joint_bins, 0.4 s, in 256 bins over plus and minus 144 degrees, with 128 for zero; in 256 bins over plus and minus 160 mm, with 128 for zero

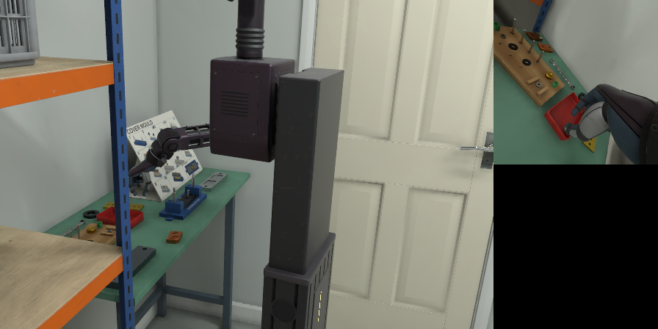R joints 33 49 -58 108 30 -56 36, 478 -156 120, 1 -3 -100, 94 35 0, 7, tips 13 25 104, 13 53 105, 5 37 62, -8 34 55, -18 33 50. Torso joints 797. Base. Camera -370 1015 663, 36 -88 -30, -92 -39 4

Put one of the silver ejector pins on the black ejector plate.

132 115 125 122 126 124 125 25 128 122 130 127 133 130 128 128 130 128 128 128 128 128 129 128 128 128 128
